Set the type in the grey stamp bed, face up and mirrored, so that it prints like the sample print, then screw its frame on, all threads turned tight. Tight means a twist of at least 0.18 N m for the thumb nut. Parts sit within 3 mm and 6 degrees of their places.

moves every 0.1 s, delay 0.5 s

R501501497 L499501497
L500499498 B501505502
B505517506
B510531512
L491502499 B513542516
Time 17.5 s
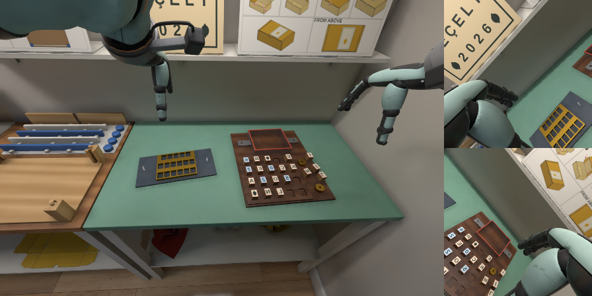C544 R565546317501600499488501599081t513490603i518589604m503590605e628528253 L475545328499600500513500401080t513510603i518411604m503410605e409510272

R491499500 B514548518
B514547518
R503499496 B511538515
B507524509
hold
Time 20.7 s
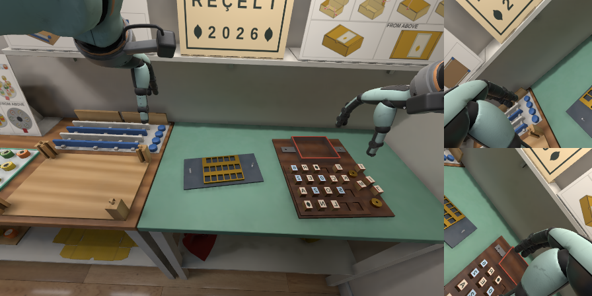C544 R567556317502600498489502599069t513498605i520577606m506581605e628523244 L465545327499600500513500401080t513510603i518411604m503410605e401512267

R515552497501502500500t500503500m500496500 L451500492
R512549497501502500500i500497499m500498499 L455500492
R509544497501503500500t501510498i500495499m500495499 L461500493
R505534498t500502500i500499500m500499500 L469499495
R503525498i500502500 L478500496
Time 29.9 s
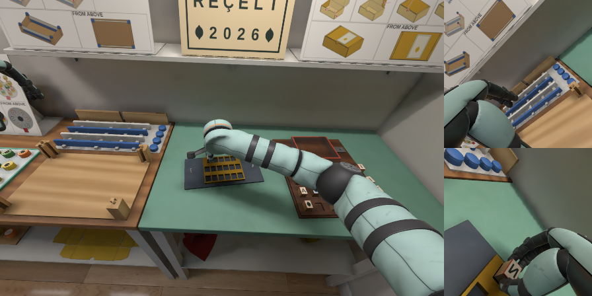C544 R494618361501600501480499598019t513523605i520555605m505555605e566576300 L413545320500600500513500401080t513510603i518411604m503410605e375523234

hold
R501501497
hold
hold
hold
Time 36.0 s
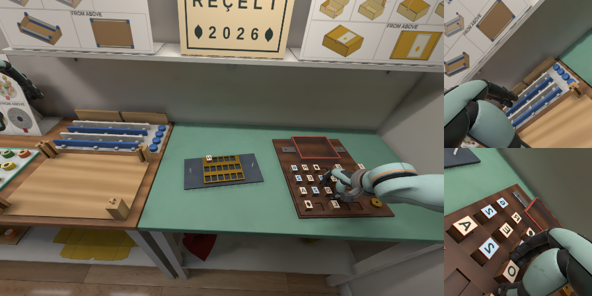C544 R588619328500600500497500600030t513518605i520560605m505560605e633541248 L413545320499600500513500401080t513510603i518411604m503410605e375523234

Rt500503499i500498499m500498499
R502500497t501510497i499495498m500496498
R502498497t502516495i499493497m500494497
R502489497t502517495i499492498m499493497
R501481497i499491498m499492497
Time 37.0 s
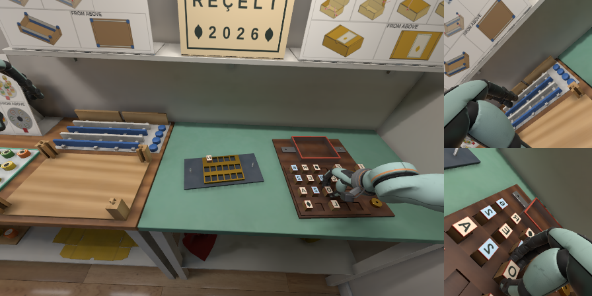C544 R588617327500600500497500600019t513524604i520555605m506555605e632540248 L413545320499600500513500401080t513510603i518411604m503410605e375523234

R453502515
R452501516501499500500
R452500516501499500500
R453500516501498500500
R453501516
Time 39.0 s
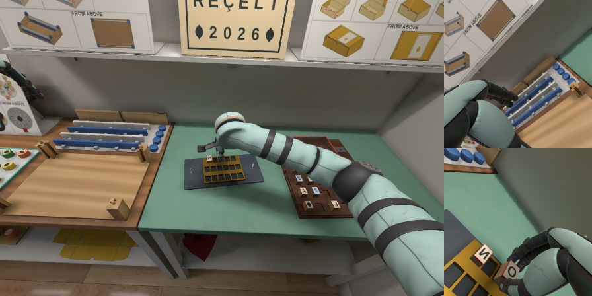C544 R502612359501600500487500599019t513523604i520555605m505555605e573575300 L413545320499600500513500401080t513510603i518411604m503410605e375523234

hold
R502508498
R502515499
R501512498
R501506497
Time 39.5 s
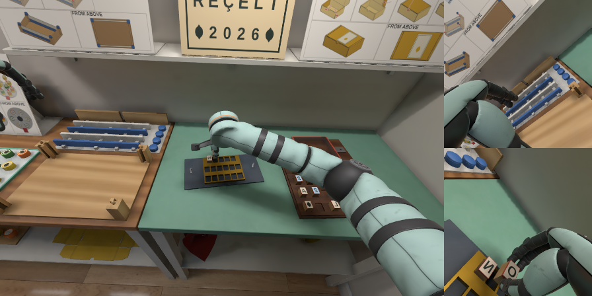C544 R499612361500600500488500599019t513523604i520555605m505555605e570575300 L413545320499600500513500401080t513510603i518411604m503410605e375523234

R501505497
R501505497t501517495m500493498
R501504498
hold
hold
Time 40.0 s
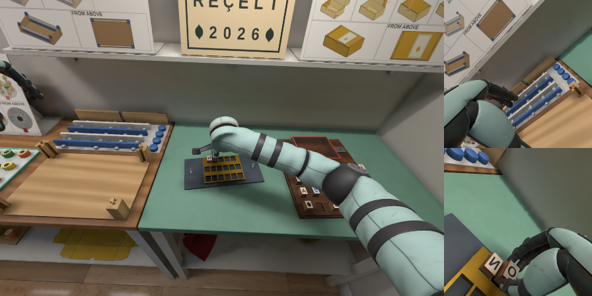C544 R499617361500600500488500599019t513523604i520555605m505555605e570577300 L413545320500600500513500401080t513510603i518411604m503410605e375523234

hold
Rt501509498i499496499m500497499
R502501498t499500500i500499500m500499500
R502502498t500499500i500501500m500501500
R501502497t500499500i500502500m500502500
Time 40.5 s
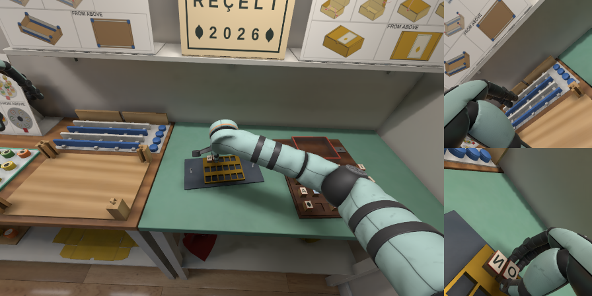C544 R499619361500600500488500599019t512523605i520555605m505555605e569578299 L413545320500600500513500401080t513510603i518411604m503410605e375523234

Rt500499500i500503500m500503500
R501499497t500498500i500503500m500503500
R501495497t500496500i500504500m500503500
R501491497t500497500
R501487497t500499500
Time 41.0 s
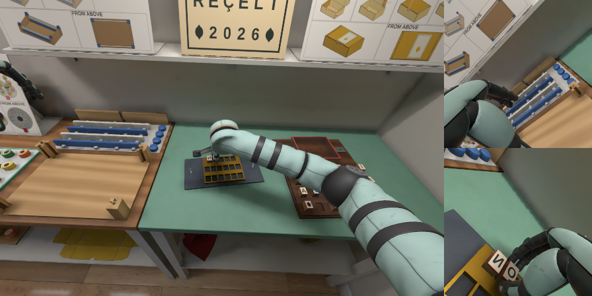C544 R499619361500600500488500599022t512521605i520556606m505556606e570578299 L413545320500600500513500401080t513510603i518411604m503410605e375523234

R503485497e493490505
R513489494
R526495492500499500500
R539499490
R547501488499499500500
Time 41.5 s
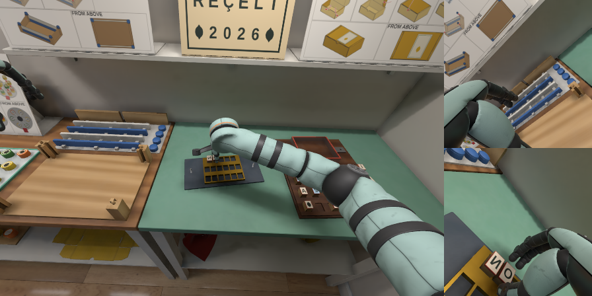C544 R499617361500600500488500599030t512518605i520560606m506560605e570577299 L413545320500600500513500401080t513510603i518411604m503410605e375523234

R550501487499499500500
R551501487
R551501487499499500500
R550501487
R551501488500499500500
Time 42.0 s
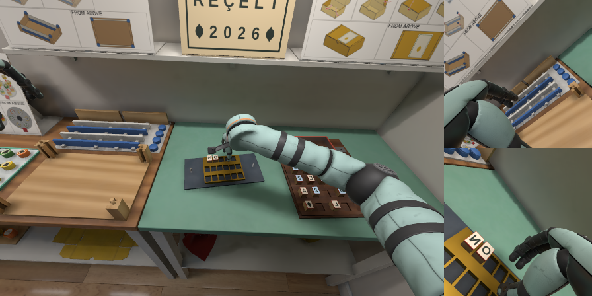C544 R512613358500600501486499599030t512518605i520561606m506560606e581575298 L413545320500600500513500401080t513510603i518411604m503410605e375523234

R551501488500499500500
R551501487499499499500
R550501487499499499500
R550500488500499500500
R551500488500499500500
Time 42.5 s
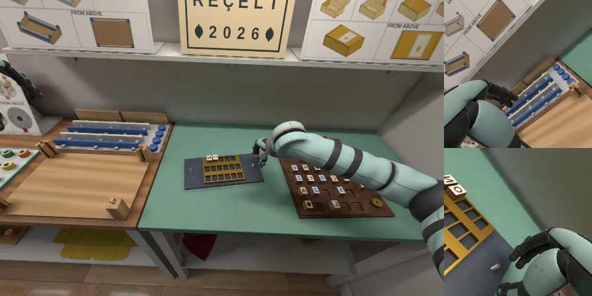C544 R539613352500600501484499599030t512518605i520561606m506560606e605572286 L413545320500600500513500401080t513510603i518411604m503410605e375523234

R551501487500499500500
R551501487
R551501487500499500500
R551501487e505481487
R552500487500500500500e503484490
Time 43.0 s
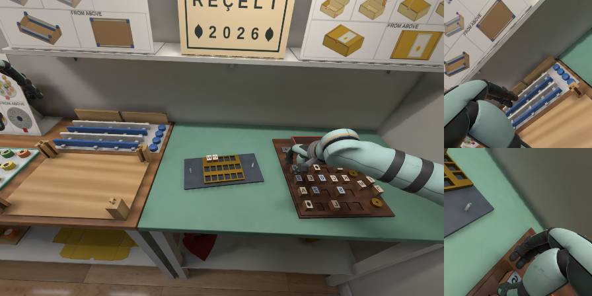C544 R566613346500600501481499598030t512518605i520561606m505560606e624563269 L413545320500600500513500401080t513510603i518411604m503410605e375523234

R551500487500500500500e501490492 Le503505517
R548501486500499500500
R544501487
R537499488500499500500
R528500489
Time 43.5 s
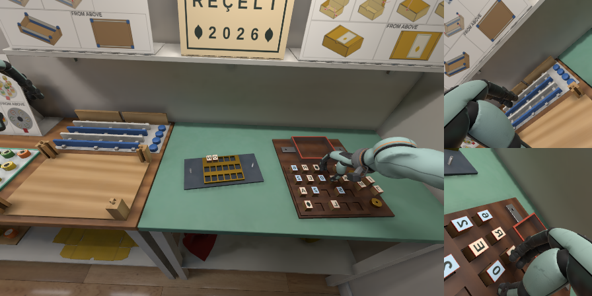C544 R593614340500600500479500598030t512518605i520561606m505560606e632546252 L413545320499600500513500401080t513510603i518411604m503410605e374523234

R515500492500499500500
R505500495
hold
R501499496
R501500496
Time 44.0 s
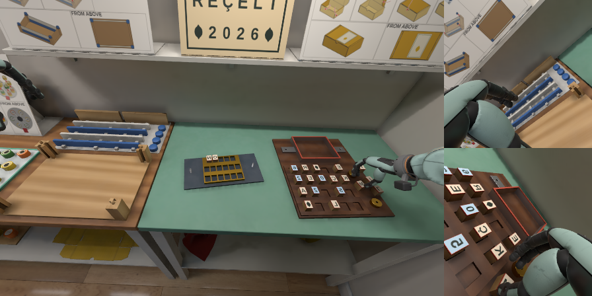C544 R616613334500600500478500598030t512518605i520561606m505560606e631532245 L413545320499600500513500401080t513510603i518411604m503410605e374523234

R500506496
R500513497501499500500
R501513498
R501509497
R501505496
hold
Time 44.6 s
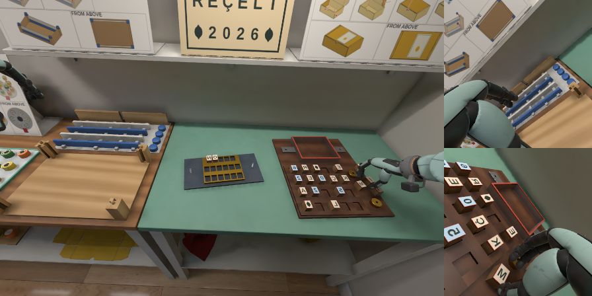C544 R619614334500600500478500598030t512518605i520561606m505560606e631531245 L413545320499600500513500401080t513510603i518411604m503410605e375523234

hold
R501499497
Rt501505500i500496500m500497500
R501500497t501507500i500494500m500494500
Rt500507500i500494500
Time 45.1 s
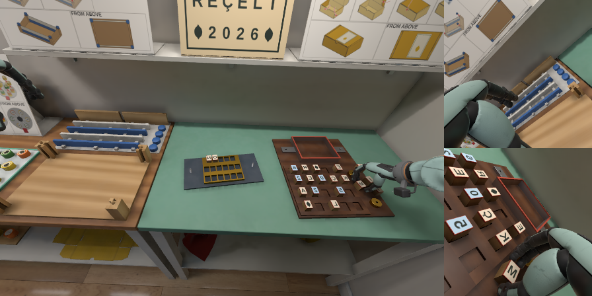C544 R618619334500600500477500597030t512518605i520561606m505560606e632536246 L413545320499600500513500401080t513510603i518411604m503410605e374523234

Rt500506500i500494500m500494500
Rt500504499i499497499m500498499
Rt501511496i499495498m500495497
R502497496t502517494i499493497m499493496
R502488496t502518494i499492498
R500481496i499491498m499492498
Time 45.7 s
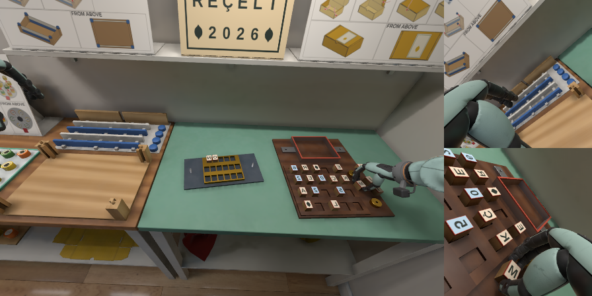C544 R618619334500600500477500597021t513522605i520556606m506556606e632536246 L413545320499600500513500401080t513510603i518411604m503410605e374523234

R495481498500500500500
R487485500m500492497
R474492504500501500500
R463498507
R456500509501501500500
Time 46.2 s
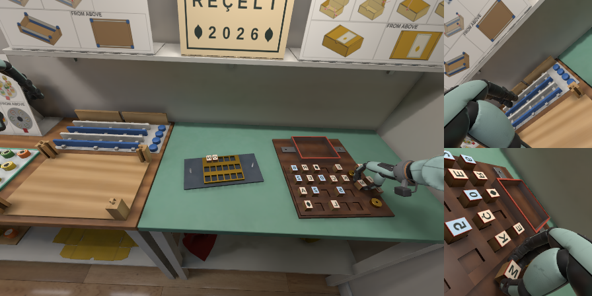C544 R618617334500600500477500597019t513524604i520555605m505555605e632534245 L413545320499600500513500401080t513510603i518411604m503410605e374523234

R452500510
R451500510501502501500
R451500509
R451500509
R451501510500501500500
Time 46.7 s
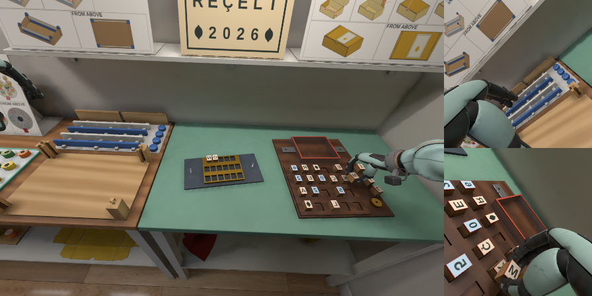C544 R607611337500600499478501598019t513524604i520555606m505555605e632535247 L413545320499600500513500401080t513510603i518411604m503410605e375523234

R451501510500502500500
R450501509
R451501509501501500500
R451501509501501500500
R451501510
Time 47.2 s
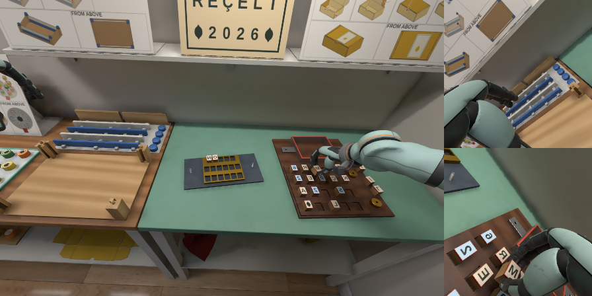C544 R579611344500600500480500598019t513524604i520555606m505555605e630552259 L413545320499600500513500401080t513510603i518411604m503410605e375523234

R451501510500501500500
R451500509500502500500
R451500509
R451501509501501500500
R452501509501501500500
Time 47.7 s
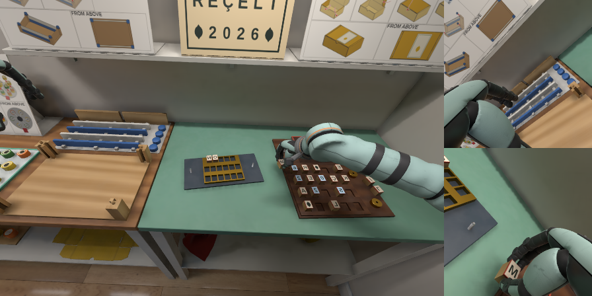C544 R552612350500600500482500598019t513524604i520555606m505555605e616567277 L413545320499600500513500401080t513510603i518411604m503410605e375523234

R455500508501501501500
R460500507501501501500
R469501505
R478500503500501500500
R490500500
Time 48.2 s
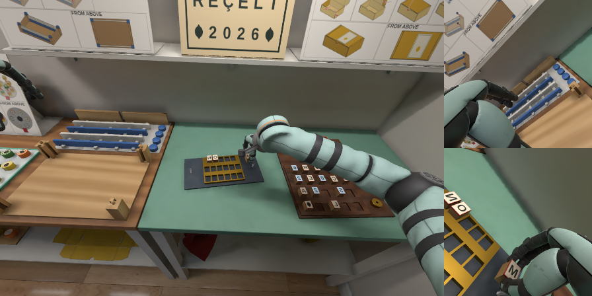C544 R525612357500600500485500599019t513524604i520555606m505555605e594573293 L413545320499600500513500401080t513510603i518411604m503410605e375523234

R498500498
hold
hold
R502509498
R502517499500499501500
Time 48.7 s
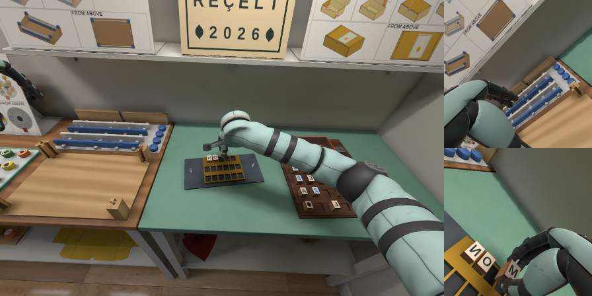C544 R504612362501600500486500599019t513524604i520555606m505555605e574574300 L413545320499600500513500401080t513510603i518411604m503410605e375523234

R502513498
R502506498
R502505497
R501506497
hold
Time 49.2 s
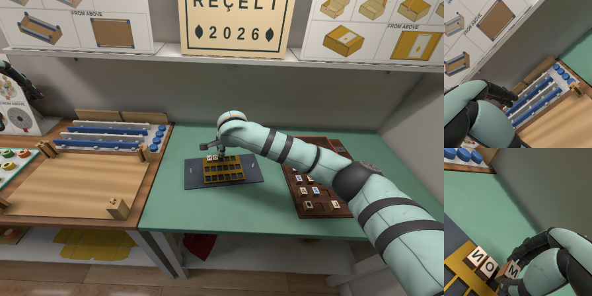C544 R504614362501600500487500599019t513524604i520555606m505555605e574575299 L413545320500600500513500401080t513510603i518411604m503410605e375523234

hold
hold
hold
R501501498t501508498i499495499m500496499
Rt499500500i500499500m500499500
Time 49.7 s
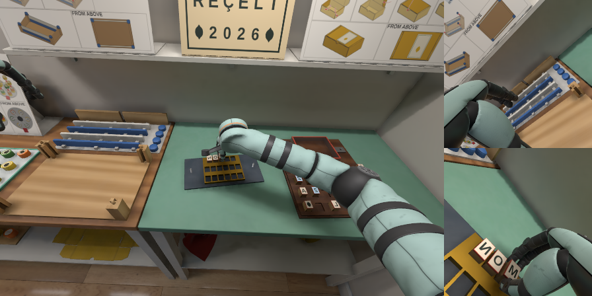C544 R504619362500600500486500599019t513524604i520555606m505555605e575578299 L413545320500600500513500401080t513510603i518411604m503410605e375523234

R501502498t500499500i500501500m500501500
Rt500499500i500502500m500502500
Rt500499500i500503500m500503500
R501499497t500498500i500503500m500503500
R501495497t500497500i500504500m500503500
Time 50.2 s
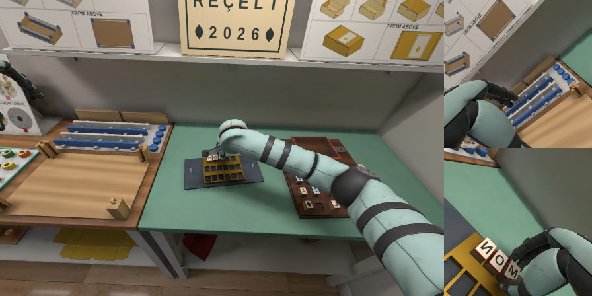C544 R504619362500600500486500599019t513523604i520555606m505555605e574578298 L413545320500600500513500401080t513510603i518411604m503410605e375523234

R501491497
R501487497t500499500
R503485497
R513489496e501492503
R526494496500501500500
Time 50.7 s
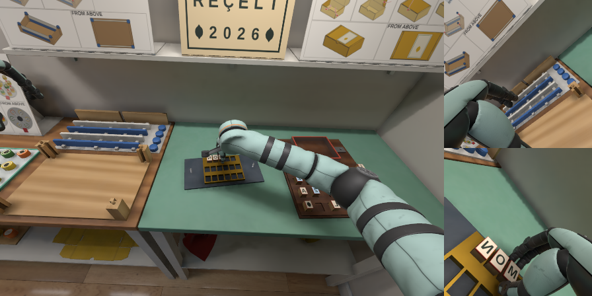C544 R504619362500600500486500599026t513520605i520558606m506558605e574578298 L413545320500600500513500401080t513510603i518411604m503410605e375523234

R540498495500502500500
R549500495499502500500
R552500495499502500500
R553500494500502500500
R553500494500503500500
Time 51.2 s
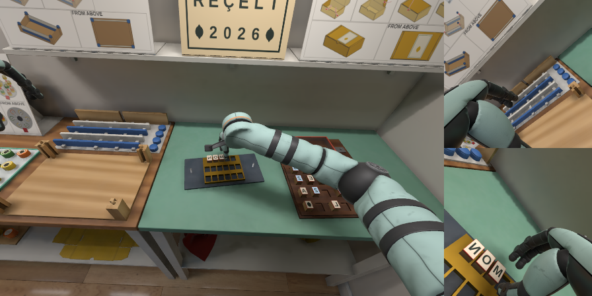C544 R508613362500600501486499599030t512518605i520561606m506560605e577575299 L413545320500600500513500401080t513510603i518411604m503410605e375523234

R553501495
R552501495499502500500
R552501495500502500500
R553501495500503499500
R553500495
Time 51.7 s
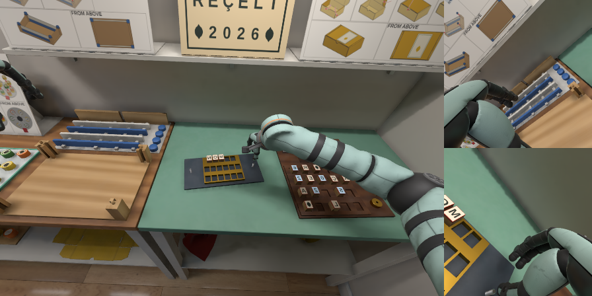C544 R535613360500600501490499599030t512518605i520561606m506560605e598573291 L413545320500600500513500401080t513510603i518411604m503410605e375523234

R552500494500502500500
R552500494500503500500
R553501495
R553501495500502500500
R553500494500503500500
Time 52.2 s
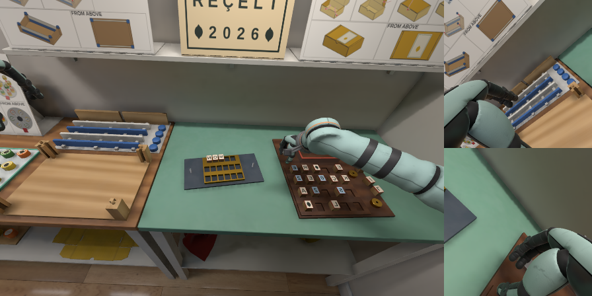C544 R563613358500600500494500600030t512518605i520561606m506560605e616567277 L413545320500600500513500401080t513510603i518411604m503410605e375523234

R553500494500503500500
R553501494
R552501493501502500500
R550500494501503500500
R547500494500503500500e497508507
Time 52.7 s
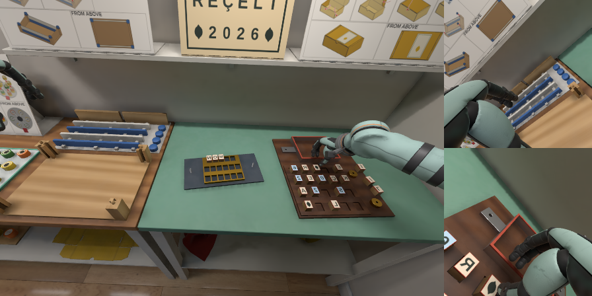C544 R591613355500600500497500600030t512518605i520561606m506560605e627559264 L413545320500600500513500401080t513510603i518411604m503410605e375523234

R539501494500502499500
R529500495501502499500
R516500495
hold
hold
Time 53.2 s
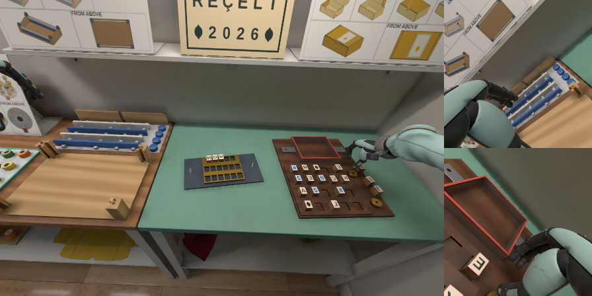C544 R619613354499600500501500600030t512518605i520561606m506560605e631552255 L413545320499600500513500401080t513510603i518411604m503410605e374523234

hold
R501500497500500500500
R501501497
R499507497
R498513497
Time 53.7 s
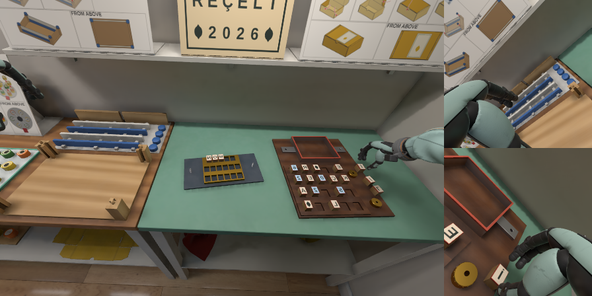C544 R629614353500600500503500600030t512518605i520561606m506560605e632550253 L413545320499600500513500401080t513510603i518411604m503410605e374523234

R499513497
R500510497
R501505497
hold
hold
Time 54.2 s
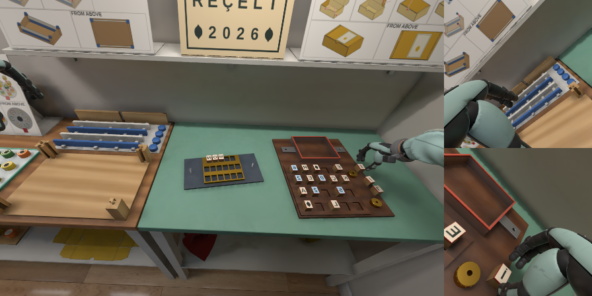C544 R629616353500600500503500600030t512518605i520561606m506560605e632551254 L413545320499600500513500401080t513510603i518411604m503410605e374523234

hold
hold
hold
R500499497
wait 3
R501500496500501500500t500506500i500493500m500495500
R501501496
Rt500506500i499492500m500494500
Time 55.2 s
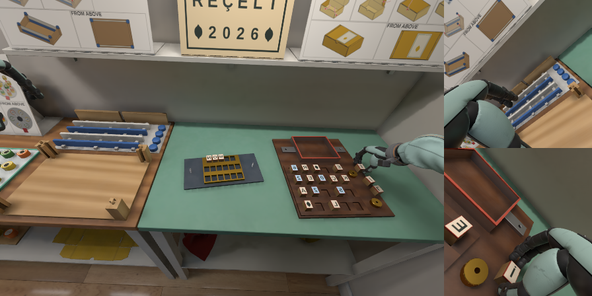C544 R628619353500600500503500600030t512518605i520561606m506560605e631554254 L413545320499600500513500401080t513510603i518411604m503410605e374523234

Rt500501500i499496500
R501499497t501507498i499495498m500497498
R501497497t501514496i499493497m499495497
R501489497t502519494i499492497m499494497
R500482497
R494481497501500500500i499491498m500493498
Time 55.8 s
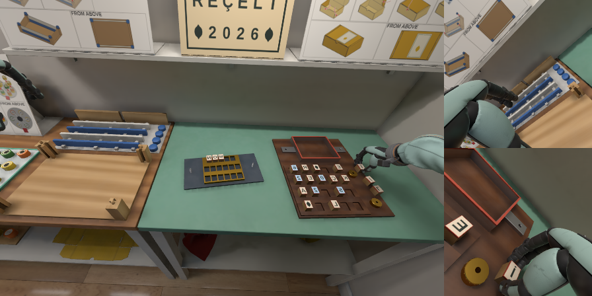C544 R628619352500600500504500600021t512521605i520555606m506555606e631553254 L413545320499600500513500401080t513510603i518411604m503410605e375523234

R486485498501499500500i499490497
R472492499t502516495
R460498501500499500500
R453500502500498500500
R450500502501498500500
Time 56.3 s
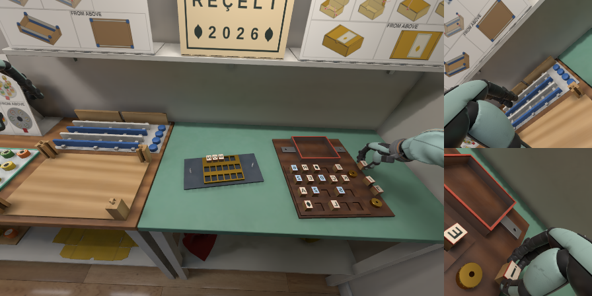C544 R627613353500600500504500600019t512523604i520555606m505555605e632550254 L413545320499600500513500401080t513510603i518411604m503410605e374523234

R448500502501498500500
R449500502500498501500
R449501502500498501500
R449501502501498500500
R449501502501498500500
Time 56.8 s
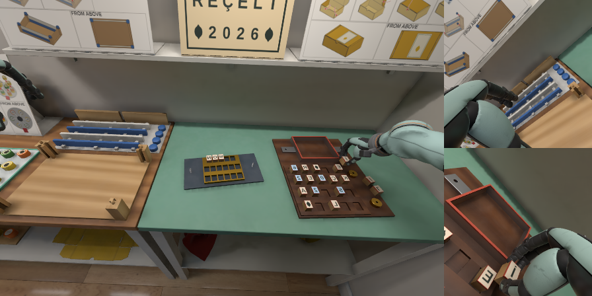C544 R608611354500600500501500600019t512523604i521554606m505555605e631550256 L413545320499600500513500401080t513510603i518411604m503410605e374523234

R449501502500498501500
R448500502500498501500
R448500502500498500500
R449501502500498500500
R449501502501498500500
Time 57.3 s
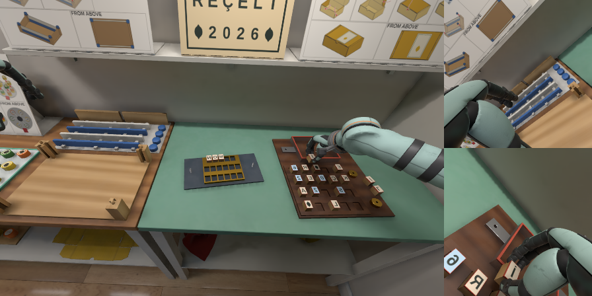C544 R580612357500600500497500600019t512523604i521554606m506555605e625559267 L413545320499600500513500401080t513510603i518411604m503410605e375523234

R449501502501498500500
R448500502500498501500
R449500502500498501500
R450501501500497500500
R453501501
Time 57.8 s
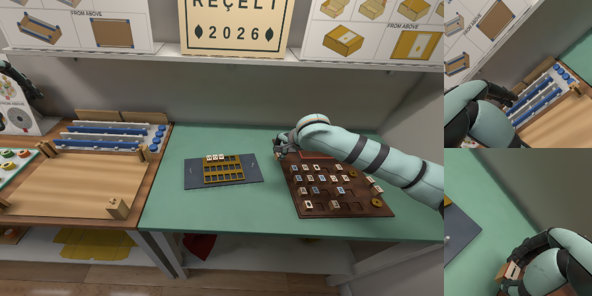C544 R551612359500600500493500600019t512523604i521554606m506555605e612568281 L413545320499600500513500401080t513510603i518411604m503410605e375523234

R458500500501498500500
R466500499501498501500
R476500499
R488500499e478498506
R497500498e486498504
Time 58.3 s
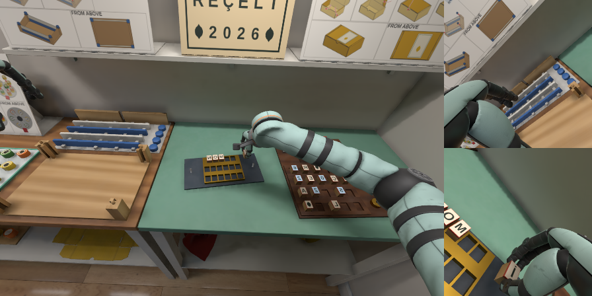C544 R521612362500600500489500599019t512523604i521554606m506555605e588573296 L413545320499600500513500401080t513510603i518411604m503410605e375523234

hold
R502500497500499500500
hold
hold
hold
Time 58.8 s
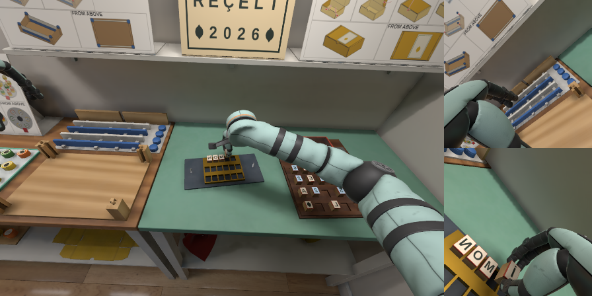C544 R510613363500600500487500599019t512523604i521554606m506555605e579574299 L413545320500600500513500401080t513510603i518411604m503410605e375523234

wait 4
R501509498500502500500
R501516499500504500500
R501513499
R501506498
R501504497
R501505497
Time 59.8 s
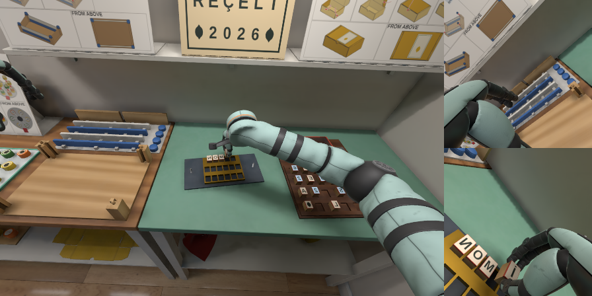C544 R510613362500600501486499599019t512523604i521554606m506555605e580573299 L413545320500600500513500401080t513510603i518411604m503410605e375523234

R501504497
hold
hold
R501500498
Rt502513497i498493498m500494498
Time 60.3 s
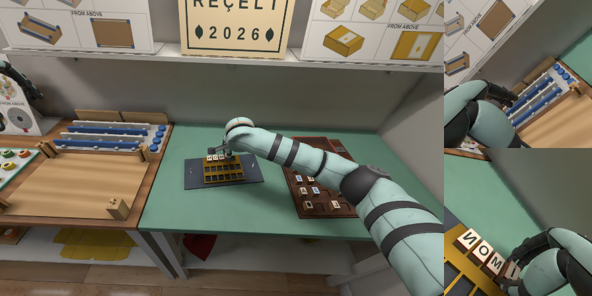C544 R510618363500600501490500599019t512523604i521554606m505555605e578576298 L413545320500600500513500401080t513510603i518411604m503410605e375523234

Rt501504499i499498499m500498499
R501501498t500499500i500501500m500501500
R501502498t500499500i501501500
Rt500499500i501502500m500502500
Rt500498500i500503500m500503500
